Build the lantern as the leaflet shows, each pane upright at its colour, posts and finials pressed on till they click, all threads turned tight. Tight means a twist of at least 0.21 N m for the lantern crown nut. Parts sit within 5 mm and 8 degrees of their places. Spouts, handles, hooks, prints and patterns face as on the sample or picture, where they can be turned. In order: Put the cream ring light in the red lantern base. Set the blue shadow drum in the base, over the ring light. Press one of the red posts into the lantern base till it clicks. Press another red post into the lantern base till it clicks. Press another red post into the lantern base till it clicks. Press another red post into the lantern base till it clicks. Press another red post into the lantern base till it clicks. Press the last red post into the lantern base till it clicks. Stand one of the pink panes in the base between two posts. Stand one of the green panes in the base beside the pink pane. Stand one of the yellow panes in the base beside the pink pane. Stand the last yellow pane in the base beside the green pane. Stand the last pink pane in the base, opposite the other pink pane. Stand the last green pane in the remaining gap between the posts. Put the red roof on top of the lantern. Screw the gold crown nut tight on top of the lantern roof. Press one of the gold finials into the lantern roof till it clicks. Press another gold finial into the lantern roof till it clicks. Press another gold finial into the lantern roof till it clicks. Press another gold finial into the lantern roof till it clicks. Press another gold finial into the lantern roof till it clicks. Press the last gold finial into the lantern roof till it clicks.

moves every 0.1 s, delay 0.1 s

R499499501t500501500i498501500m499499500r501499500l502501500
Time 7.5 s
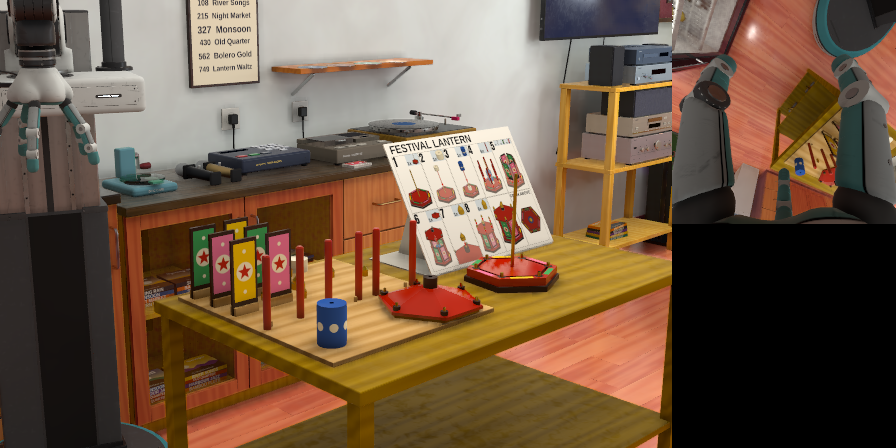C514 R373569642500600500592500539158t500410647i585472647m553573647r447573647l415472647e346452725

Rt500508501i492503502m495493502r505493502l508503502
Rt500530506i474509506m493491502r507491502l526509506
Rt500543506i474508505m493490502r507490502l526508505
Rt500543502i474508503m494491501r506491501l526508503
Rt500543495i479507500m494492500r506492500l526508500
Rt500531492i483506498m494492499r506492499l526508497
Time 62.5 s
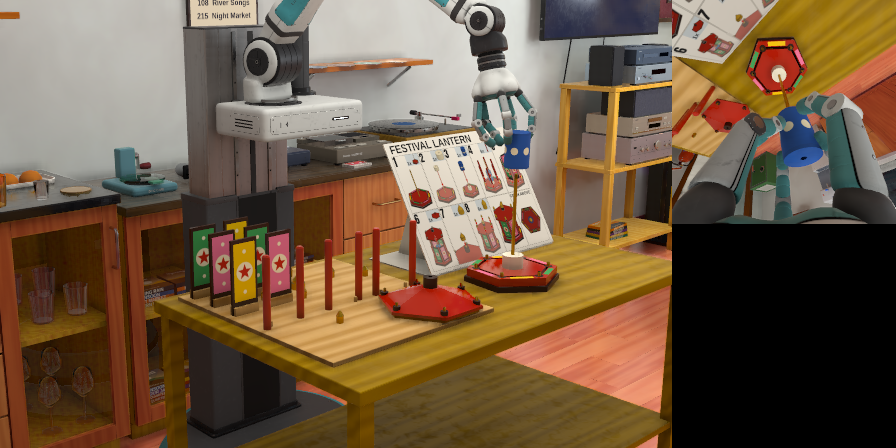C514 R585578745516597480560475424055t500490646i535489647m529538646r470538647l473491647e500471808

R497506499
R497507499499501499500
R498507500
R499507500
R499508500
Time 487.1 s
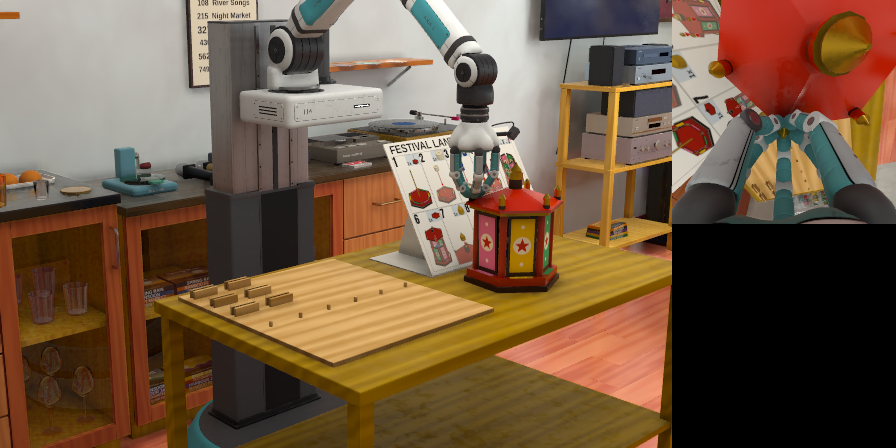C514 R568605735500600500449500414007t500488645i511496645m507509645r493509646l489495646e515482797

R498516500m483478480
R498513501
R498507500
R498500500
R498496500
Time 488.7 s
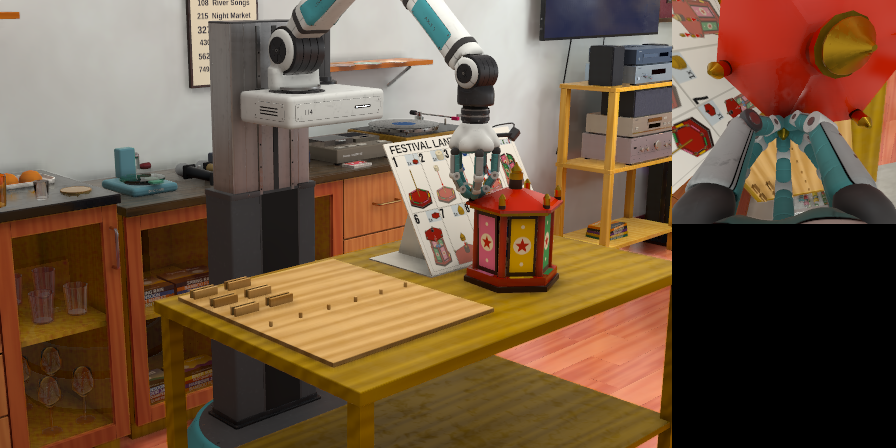C514 R569605735500600500449500414007t500488645i510497645m507509645r492509646l490494646e515481798

hold
R498498500t500509495i486505491m491488491r509488491l514506491
R498500500t500500499i499500500m500499500r500499500l501500500
R498500500t500499500i501500500m500501500r500501500l499500500
Rm500501500
R498500500t500500499i501500499m500500499r500500499l500500499
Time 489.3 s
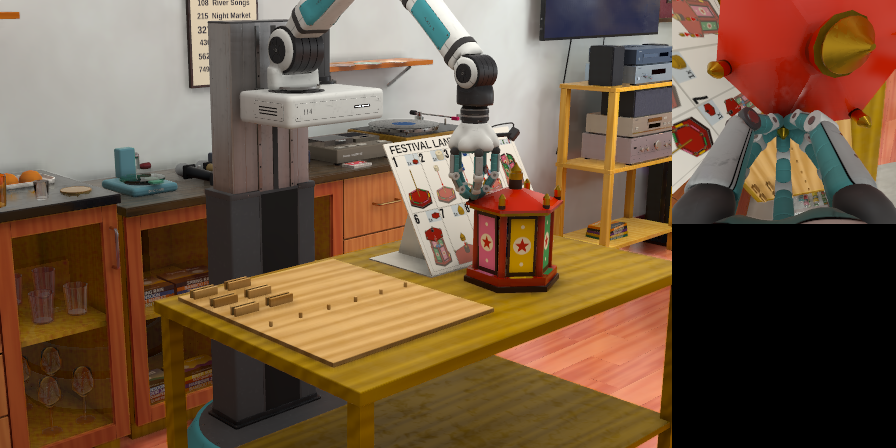C514 R568605735500600500449500414011t500486646i512496645m508510646r491511646l487493647e515481798

R498499500t500500499m500501499r500501499l500500499
R498493500t500496499i505499500m503504499r497504499l496499499
R498485501t500490501i511497501m507510500r494509500l491499500
R497473502t500484501i515496501m508512501r493511501l487498501
R496464504t500486501i514496501m508511501r492511501l486498501
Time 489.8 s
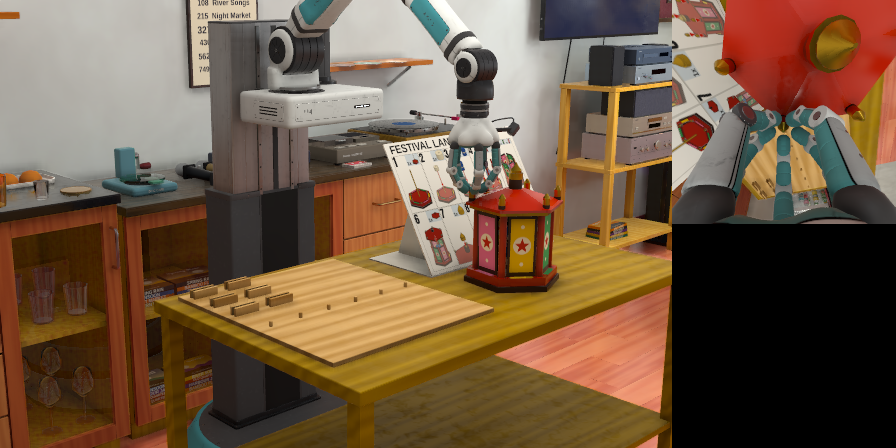C514 R568598735500600500449500414030t500476646i521493646m513518645r487518646l480492646e513478800

R491459510t500488501i512496501m507510501r493510501l487497501
R485457517t500490501i510496501m507510501r493510501l488497500
R480459523t500490500i511496500m507510500r493510500l489497500
R477463525t500489500i511496500m507510500r493510500l489497500
R477471526t500490500i511497500m507509500r493509500l489497500
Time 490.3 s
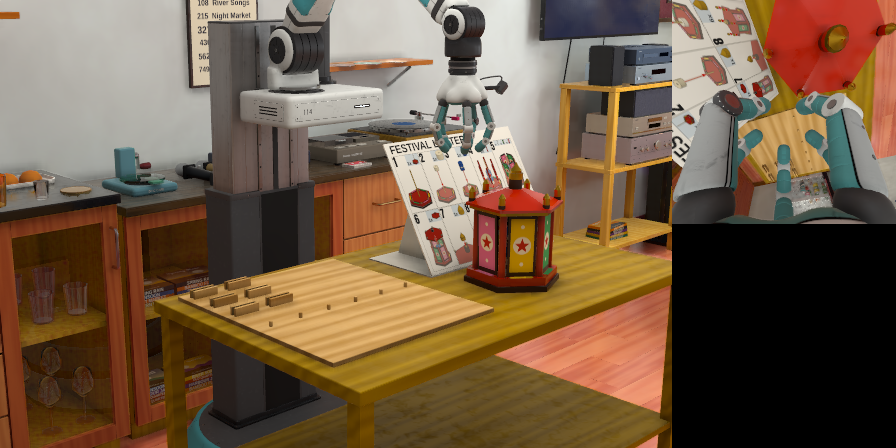C514 R560577745500600499449500414066t500458647i538488647m524533646r476532647l462487647e502463813

R478479525t500494500
R481489522
R484497517r499502500
R489504511
R493507505
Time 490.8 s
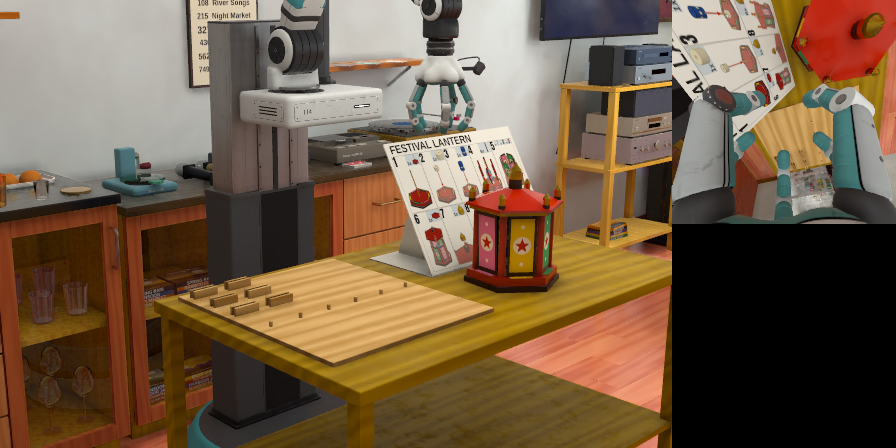C514 R551572756500600500449500414080t500452647i546486647m528538646r472538647l454485647e494456822

R497506502
R498504501
hold
hold
hold
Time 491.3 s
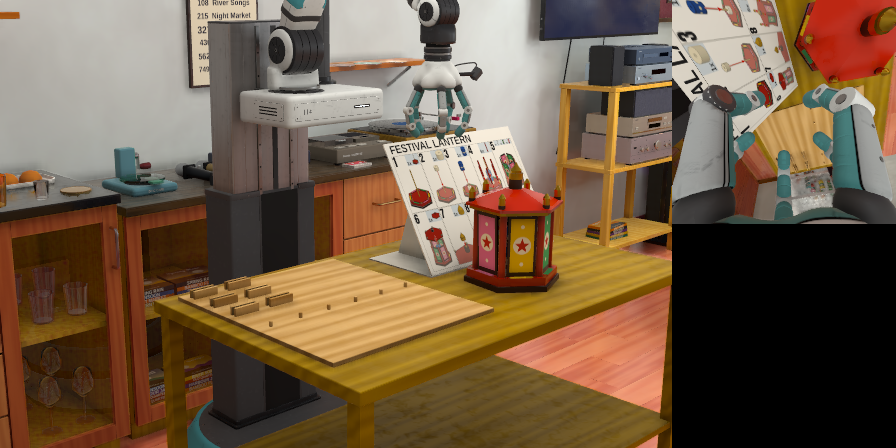C514 R551574756500600500449500414080t500452647i546486647m528539646r472539647l454485647e495456821

hold
hold
hold
hold
hold
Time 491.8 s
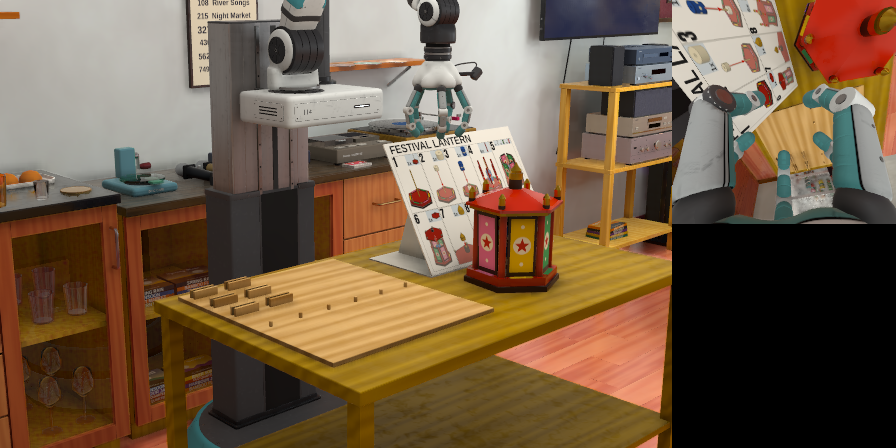C514 R551574756500600500449500414080t500452647i546486647m528539646r472539647l454485647e495456821

hold
hold
hold
hold
hold
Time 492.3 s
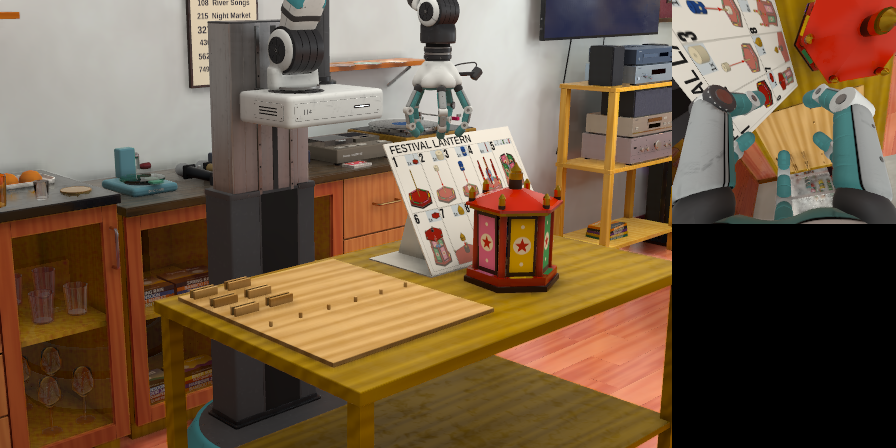C514 R551574756500600500449500414080t500452647i546486647m528539646r472539647l454485647e495456821

done
